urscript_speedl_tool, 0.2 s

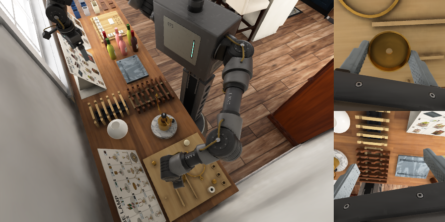R -425 614 675, 0 100 0, -72 0 69, 110. L 70 998 146, 20 98 3, 21 -1 -98, 68. Base. Camera 1079, 0 87 49, 100 0 0

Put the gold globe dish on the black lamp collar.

speedl(in_tool([0.000, 0.000, 0.000, 0.00, 0.00, 0.00]), a=5) # right
rq_move(0) # right
speedl(in_tool([-0.053, -0.161, -0.160, 0.00, -0.01, 0.15]), a=5) # left
rq_move(120) # left
set_base([0.000, 0.000, 0.00])
